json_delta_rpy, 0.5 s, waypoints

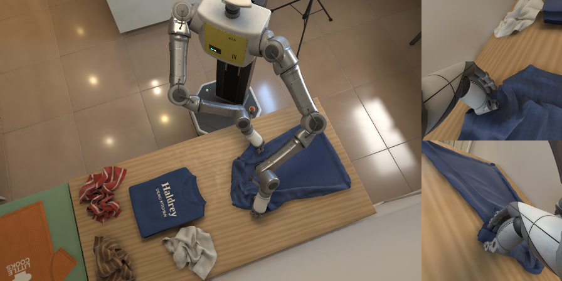R 388 328 818, 1 0 -100, 30 95 1, 31, tips 15 27 134, 25 74 135, 6 74 135, -11 75 131. L 710 458 822, 0 0 -100, -99 -15 0, 24, tips 15 -31 134, 25 -70 136, 7 -71 135, -11 -71 132. Base. Camera 993 332 2459, -30 -14 -94, -42 91 0

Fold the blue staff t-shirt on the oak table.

{"right": {"position": {"x": 1.3, "y": 2.2, "z": -3.2}, "rotation": {"roll": -0.4, "pitch": 0.2, "yaw": 0.0}, "grip": 0.19, "thumb": {"thumb_x": 1.4, "thumb_y": 6.7, "thumb_z": 0.0}, "index": {"index_x": 0.0, "index_y": -6.3, "index_z": -0.1}, "middle": {"middle_x": -0.1, "middle_y": -5.9, "middle_z": 0.3}, "ring": {"ring_x": 0.0, "ring_y": -7.7, "ring_z": 0.0}}, "left": {"position": {"x": -1.4, "y": -0.5, "z": -0.9}, "grip": 0.12, "thumb": {"thumb_x": 0.7, "thumb_y": -5.0, "thumb_z": 0.0}, "index": {"index_x": 0.0, "index_y": 9.1, "index_z": -0.8}, "middle": {"middle_x": 0.0, "middle_y": 6.1, "middle_z": 0.0}, "ring": {"ring_x": 0.0, "ring_y": 9.7, "ring_z": -0.9}}, "base": {"forward": 0.1, "left": 0.0, "turn_left": 0.0}}
